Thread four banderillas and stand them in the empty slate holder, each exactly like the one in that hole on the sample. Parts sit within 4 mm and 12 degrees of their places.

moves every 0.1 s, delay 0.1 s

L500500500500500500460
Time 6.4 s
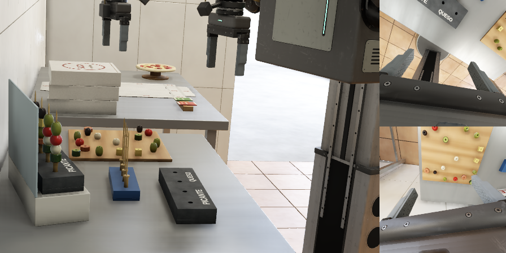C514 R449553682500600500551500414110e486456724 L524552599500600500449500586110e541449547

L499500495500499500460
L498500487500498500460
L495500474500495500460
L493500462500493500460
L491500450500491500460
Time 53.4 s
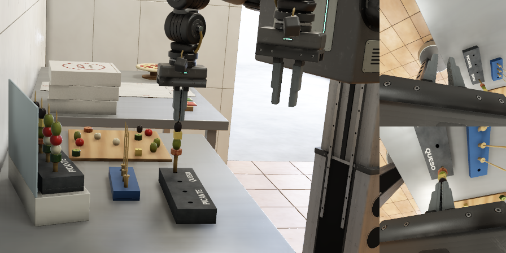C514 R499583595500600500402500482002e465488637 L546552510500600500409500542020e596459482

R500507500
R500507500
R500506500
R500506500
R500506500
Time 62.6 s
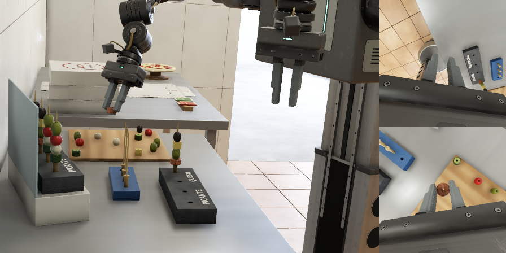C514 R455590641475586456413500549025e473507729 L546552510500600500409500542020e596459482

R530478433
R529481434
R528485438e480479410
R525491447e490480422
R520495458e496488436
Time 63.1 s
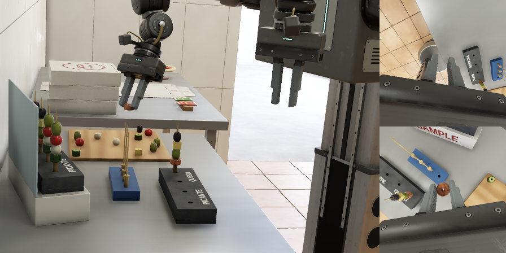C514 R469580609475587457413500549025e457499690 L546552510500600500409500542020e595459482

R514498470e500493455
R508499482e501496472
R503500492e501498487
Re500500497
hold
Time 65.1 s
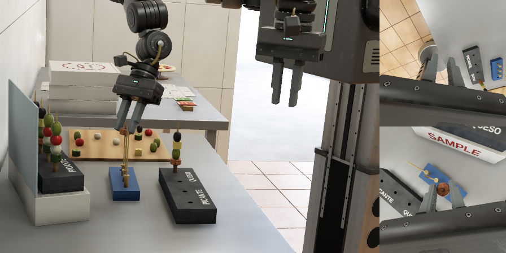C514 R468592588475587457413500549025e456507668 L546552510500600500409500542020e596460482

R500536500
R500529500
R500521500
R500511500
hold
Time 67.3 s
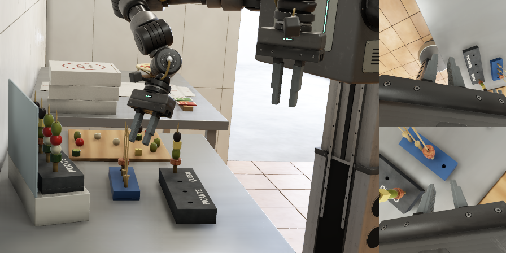C514 R476603613475587457413500549031e457516688 L546552510500600500409500542020e596460482

R511502560
R511503559
R511505557
R510509554
R508512547
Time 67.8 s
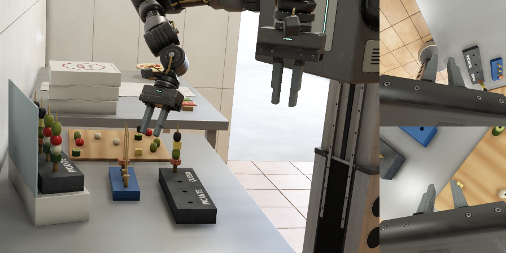C514 R481605641475587457413500549031e471520724 L546552510500600500409500542020e596460482

R506513535
R504511523
R502507512
hold
hold
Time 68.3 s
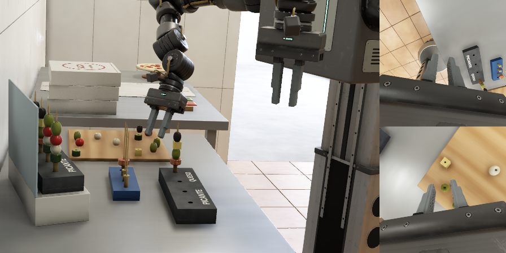C514 R483610655475587456413500549031e485520742 L546552510500600500409500542020e596460482

hold
R500505499
R499511498
R499517498
R499519498500500500497
R500519500e495509492
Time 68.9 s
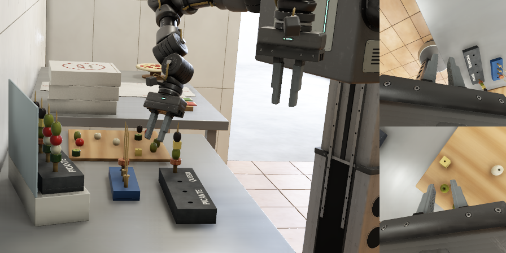C514 R483613654475587456413500549031e484522741 L546552510500600500409500542020e596459482

R500517500
R500510500
hold
hold
R500500500500500500497
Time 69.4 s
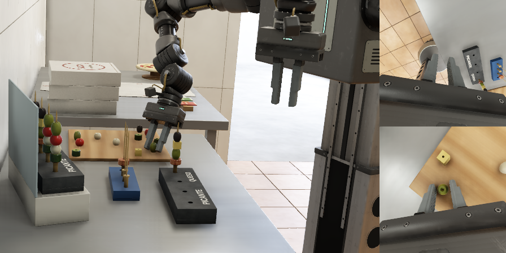C514 R483620654475587457413500549028e483525738 L546552510500600500409500542020e596460482

hold
R500500500500500500497
hold
R500499500500500500497
hold
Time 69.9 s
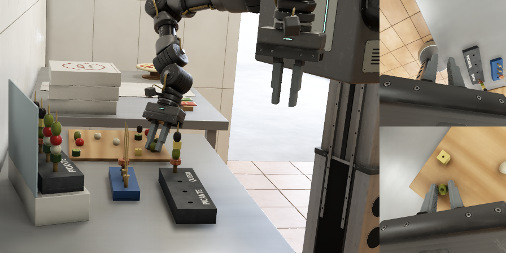C514 R483620654475587457413500549022e483525738 L546552510500600500409500542020e596460482

R500500500500500500497
hold
R501500500500500500497
R500500500500500500497
R500500500500500500497
R500500500500500500497
R500500500500500500497
R500500500500500500497
R500496500
R500489500500500500497
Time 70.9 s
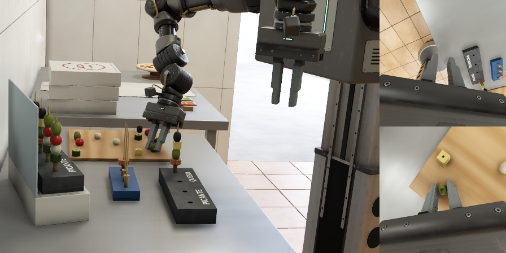C514 R483620654475587457413500549019e483525738 L546552510500600500409500542020e596460482

R500479498
R499470494
R498465484
R497464471
R495467461
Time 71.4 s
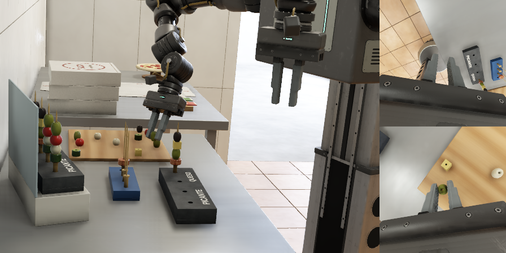C514 R482609652475587456413500549019e482520739 L546552510500600500409500542020e596460482

R494468455e455483441
R493468453e454474429
R494467453e458466424
R494468454e467460424
R494468453
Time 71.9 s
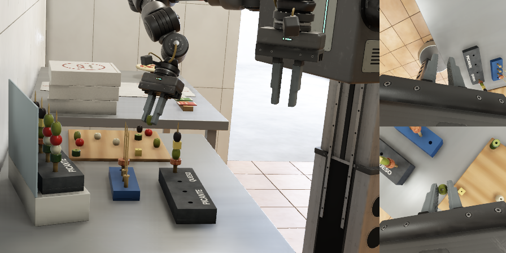C514 R480594632475586456413500549019e463511713 L545553510500600500409500542020e596460482

R494472452
R494475450
R494481450
R494488454
R495494461
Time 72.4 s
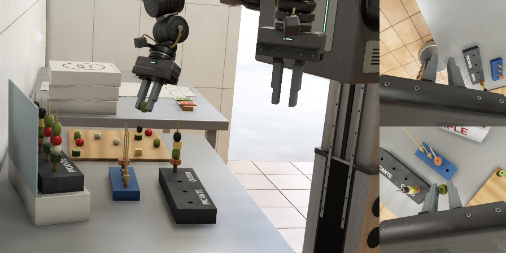C514 R477581608475587457413500549019e456494681 L546552510500600500409500542020e596460482

R497498472
R498499483
hold
R499500498
R500500500e501496497
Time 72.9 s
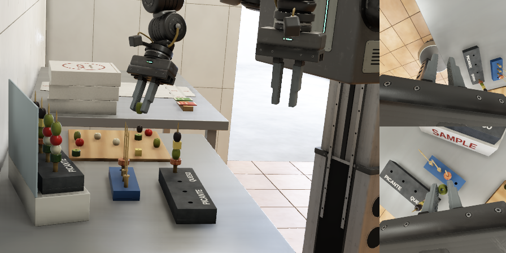C514 R475579596475587457413500549019e456492669 L546552510500600500409500542020e596460482

Re501495497
hold
hold
R494500495
R488500489
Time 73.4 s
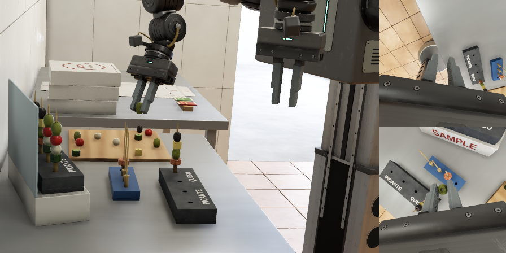C514 R475579596475587457413500549019e457491669 L546552510500600500409500542020e596460482

R483501483
R483502481
R487506485
R493511492
R498516499
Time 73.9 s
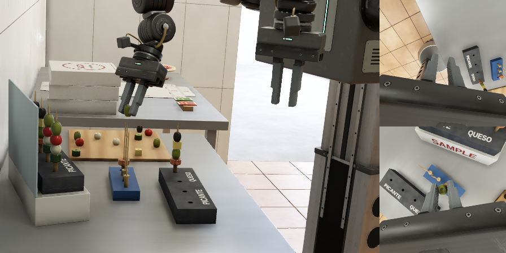C514 R468580589476587457413500549019e456493667 L546552510500600500409500542020e596460482

R499519501
R500527501
R500535500
R500540500
R500539500e501530499
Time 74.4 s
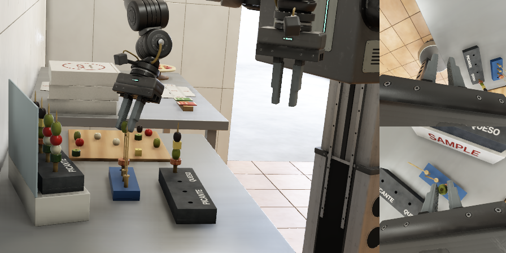C514 R468591588476587457413500549019e456503666 L546552510500600500409500542020e596460482

R500533501
R500524500
R501513500
R501505500
hold
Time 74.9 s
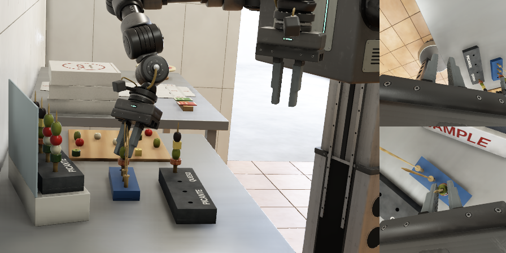C514 R468606588475587457413500549019e456514666 L546552510500600500409500542020e596459482

hold
hold
R500499500500500500512
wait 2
R500500500
hold
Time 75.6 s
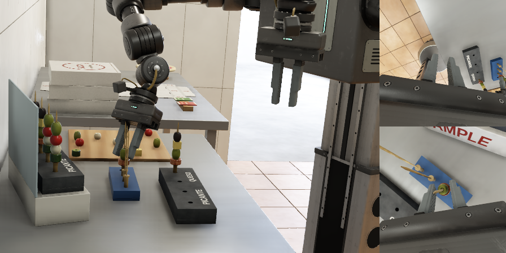C514 R468606588475587457413500549031e456514666 L546552510500600500409500542020e596459482

hold
R502498503
R504494508
R508489516
R511486524500499500500
R512487533500495500497
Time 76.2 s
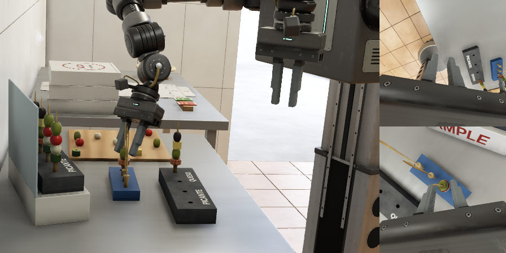C514 R469604591475587456413500549031e456513668 L546552510500600500409500542020e596459482

R509492540500489500500
R505499546500485500500
R503504548500482500500
R501506548500481500500e515504570
R501506548500480500500e519500566
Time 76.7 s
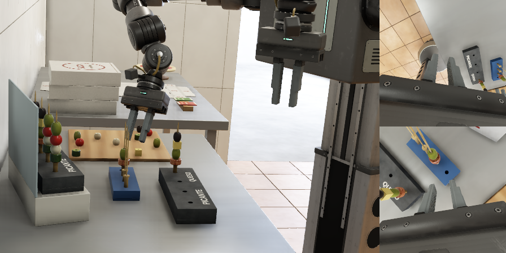C514 R473601610483587453406500533028e457512693 L546552510500600500409500542020e596459482

R501506547500480500500
R502508547500480500500
R501511545500481500500
R501514542500482500500
R501514535500484500500
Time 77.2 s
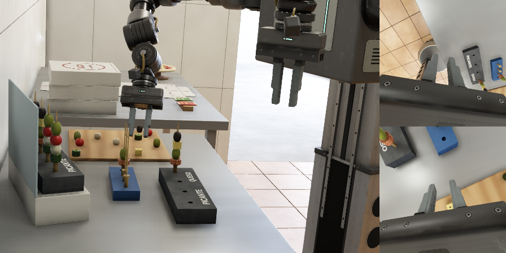C514 R474605632499587450400499502028e468513721 L546552510500600500409500542020e596459482

R501513525500488500500
R500508515500493500500
R500504506500497500500
hold
hold
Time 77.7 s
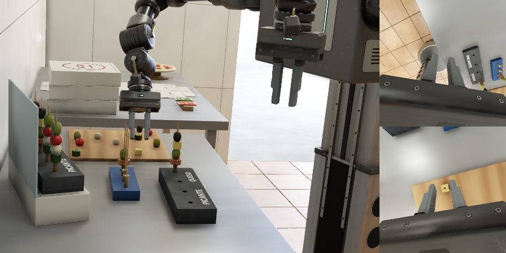C514 R474610643507587450401499484028e473514729 L546552510500600500409500542020e596459482

R500500500
R500501500
R500505499
R500511499
R500517499
R500521500500499500497
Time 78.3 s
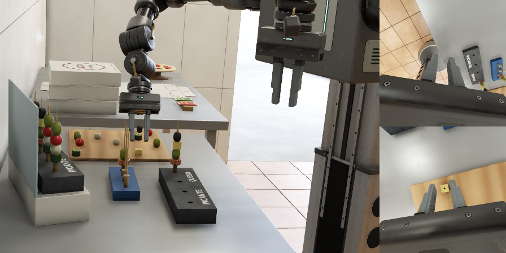C514 R474611643508587450401500484028e472515728 L546552510500600500409500542020e596459482

R500520500
R500516500500500500500
R500509500
hold
R500500500
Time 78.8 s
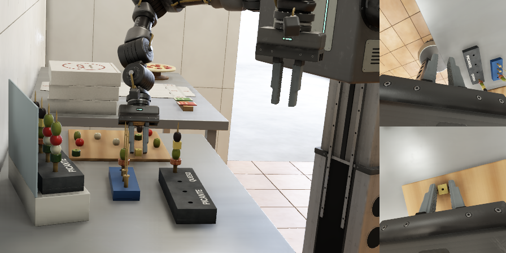C514 R474620643508587451401500484025e471519725 L545552510500600500409500542020e596459482

R501499500500500500497
hold
R500500500500500500497
hold
R500500500500500500497
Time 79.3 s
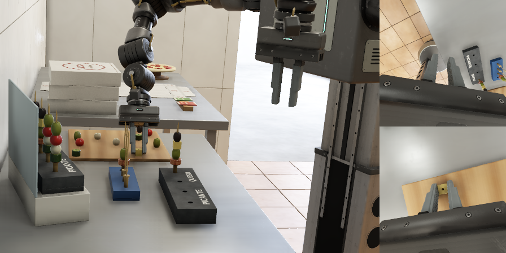C514 R474620643508587451401500484019e471519726 L546552510500600500409500542020e596459482

hold
R500500500500500500497
hold
R500500500500500500497
R500500500500500500497
R500500500500500500497
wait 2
R500492500500500500497
R500484499
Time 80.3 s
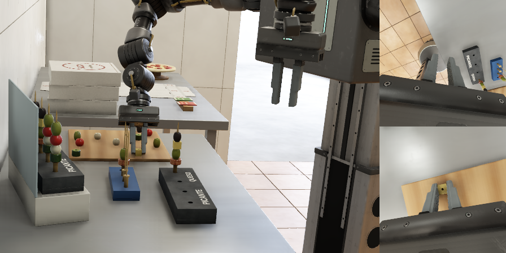C514 R474620643508587451401500484017e471519725 L546552510500600500409500542020e596459482

R500472496500502500500
R501465491500504500500
R501459479500510500500
R501459468500514500500
R501460459500517500500e481484470
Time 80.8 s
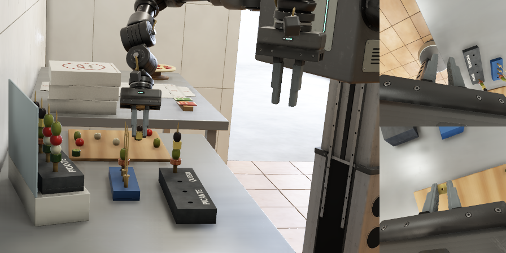C514 R474605638504586450400500492017e472514728 L546552510500600500409500542020e596459482

R501461457500519500500
R501461456500519500500
R502461456500520500500
R502466455500520500500
R502472453500520500500
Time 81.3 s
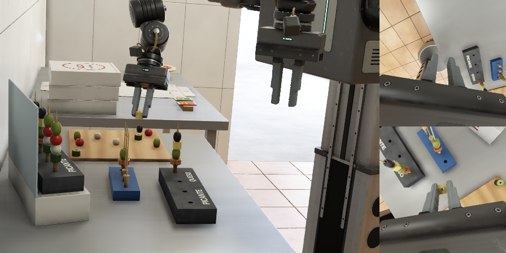C514 R474586618488586451403500523017e462504709 L545552510500600500409500542020e596460482

R501481453500518499500e488467419
R501488456500516499500e495471423
R501495465500513500500e499482440
R502498477500509500500
R501500488
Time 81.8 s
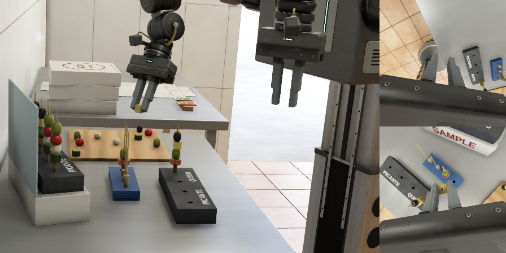C514 R475579598476586456412500547017e456491674 L546552509500600500409500542020e596460482

hold
hold
hold
hold
R496499495
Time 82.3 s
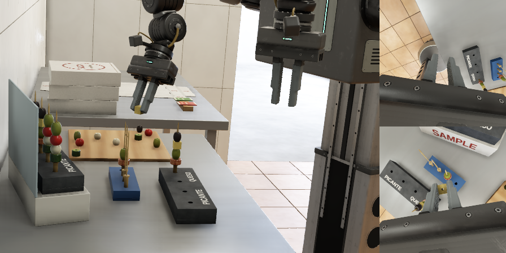C514 R475579596475586456413500549017e457491669 L545552510500600500409500542020e596460482

R490500490
R484500485
R482502483
R486504486
R491508491
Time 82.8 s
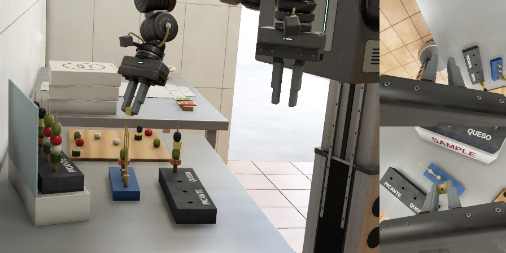C514 R469580590475587456413500549017e457492668 L546552510500600500409500542020e596459482

R496511496
R499513499
R500519500
R500524501e498517496
R500530500
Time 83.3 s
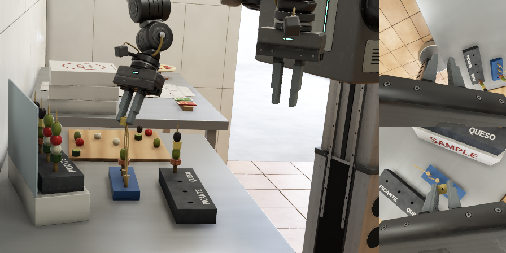C514 R468586588475587456413500549017e456497667 L546552510500600500409500542020e596459482

R500531500
R501528500
R500520501
R500511501
hold
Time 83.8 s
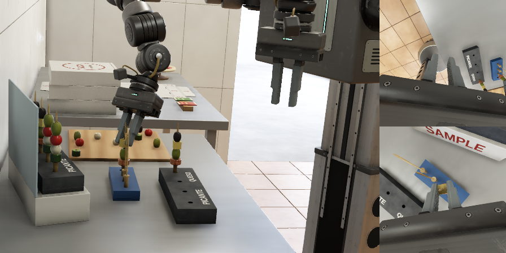C514 R468599588475587456413500549017e456507666 L545552510500600500409500542020e596459482

hold
hold
R501500500500500500511
hold
hold
hold
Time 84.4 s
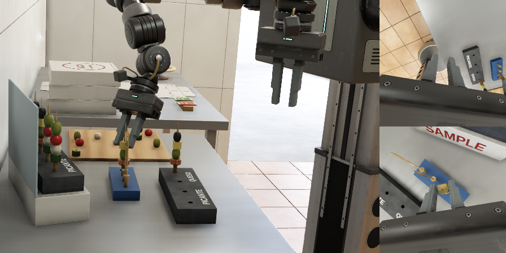C514 R468599588475586456413500549028e456508666 L546552510500600500409500542020e596459482

R501497503
R504494508
R507489516
R511485525
R508486535500500500503
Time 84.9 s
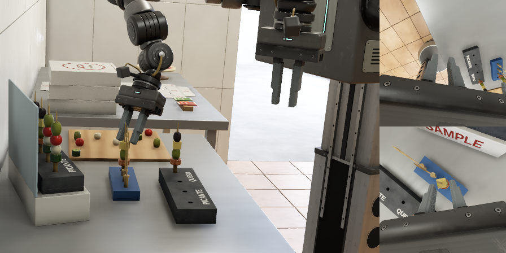C514 R470597592475586456413500549028e456507668 L546552510500600500409500542020e596459482

R501492544
R492500553e503499562
R485504561e511504578
R481507567
R479507568
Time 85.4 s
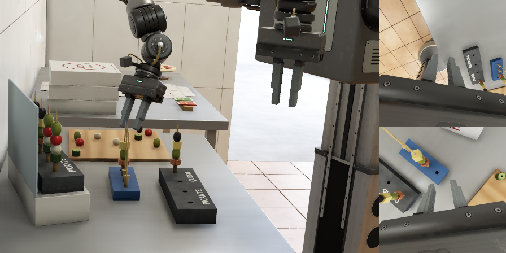C514 R467595616475587456413500549031e457505692 L546553510500600501409500542020e596460482

R478507568
R477507568
R478508568e545500569
R480507569
R487507569
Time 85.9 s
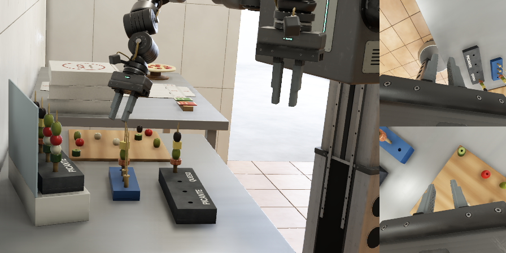C514 R457598649476587456413500549031e475509732 L546552510500600500409500542020e596460482

R494508571
R505508571
R517508568
R528508563
R534509558
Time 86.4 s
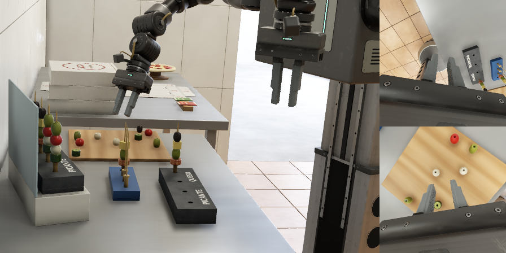C514 R458602682475586456413500549031e501509756 L545552510500600500409500542020e596460482

R531510551e555498523
R523514545e542501515
R512515536e525501508
R504514526
R501510516
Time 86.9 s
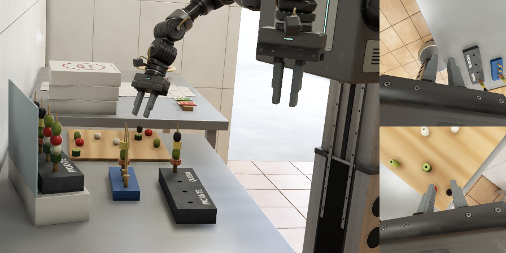C514 R470608704475586456413500549031e524509766 L546552510500600500409500542020e596460482

hold
R500501502
hold
hold
R499505499
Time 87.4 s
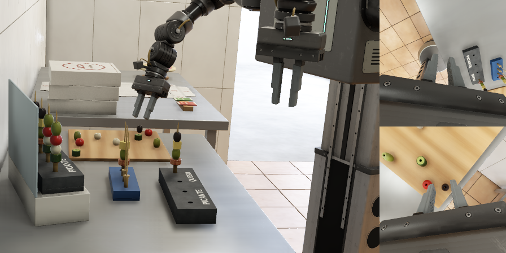C514 R470609707475587456413500549031e525509766 L546552510500600500409500542020e596460482

R497511498e487500496
R497518498e478499493
R499521499500501500497e474498491
R500521500e475498491
R500516500500500500497
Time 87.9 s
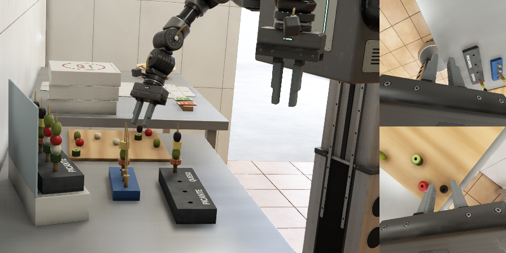C514 R469616706475587456413500550028e518508764 L546552510500600500409500542020e596459482

R500509500500500501497
hold
hold
R500500500500500500497
hold
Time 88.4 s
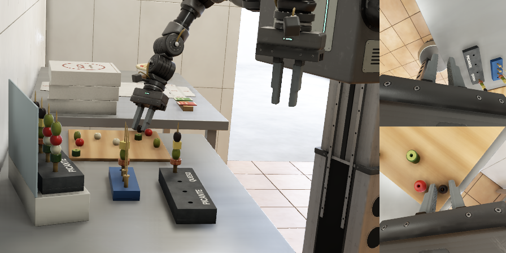C514 R469620706475586456413500550022e513508762 L546552510500600500409500542020e596459482

R500500500500500500497
hold
R501500500500500500497
hold
R500500500500500500497
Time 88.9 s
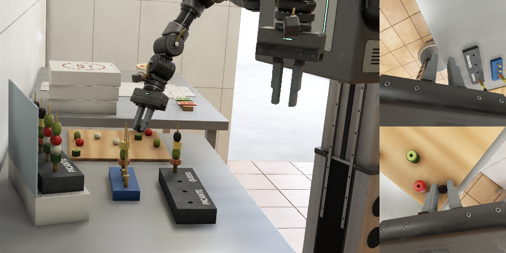C514 R469620706475586456413500550019e513508762 L546552510500600500409500542020e596459482

R500500500500500500497
R500500500500500500497
R500500500500500500497
R500500500500500500497
R500500500500500500497
R500496500
R500489500500500500497e506494503
R499479497e510491505
R496471493
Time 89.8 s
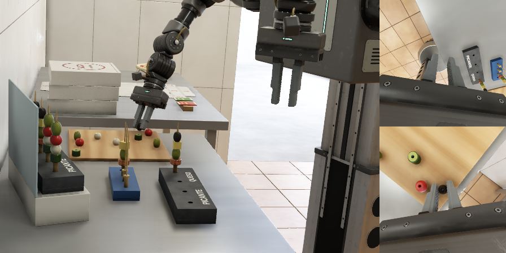C514 R469617706475586456413500550018e514508763 L545552510500600500409500542020e596459482

R489470485
R480474473
R472480460
R468482449
R471481440
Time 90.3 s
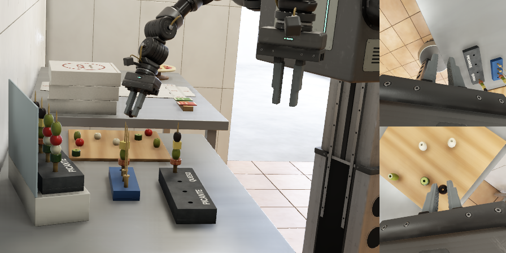C514 R461605695475586456413500550018e513506762 L546552510500600500409500542020e595459482

R479479434
R490478431
R499479429
R506479429
R511480430
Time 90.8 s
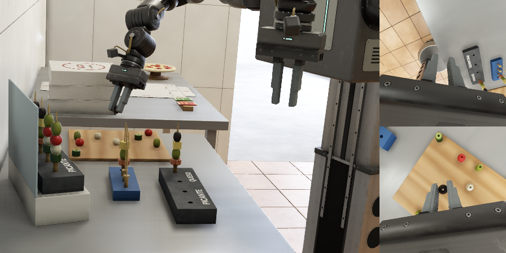C514 R454595663475586456413500550018e491509749 L546552510500600500409500542020e595459482

R516480432e451497446
R521480432
R526479434
R531479435
R531481436
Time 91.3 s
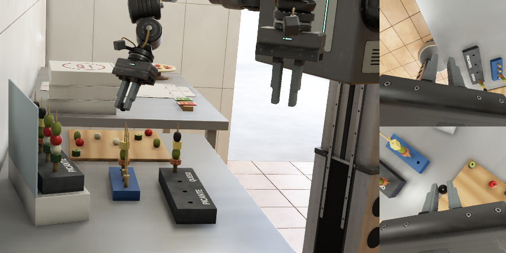C514 R463586630475586456413500550018e468508722 L545552510500600500409500542020e596460482

R528484436e470478404
R522488440
R515492447
R509496458
R505498470
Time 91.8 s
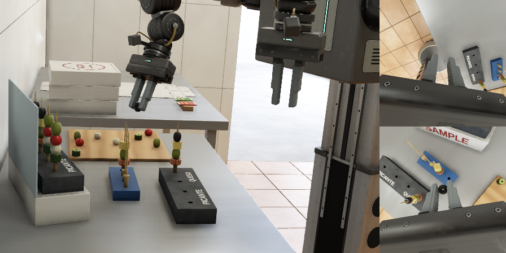C514 R474580602475586457413500550018e456499681 L546553509500600500409500542020e596459482

R502499482
hold
R500500498
hold
hold
R495500495
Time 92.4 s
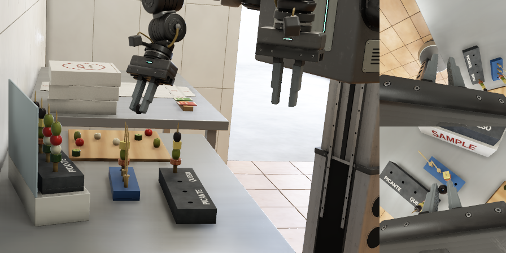C514 R475579596475586456413500550018e456499671 L546552510500600500409500542020e596459482

R490500490
R484501484
R483502482
R486506485
R492510492500500500500e500504496
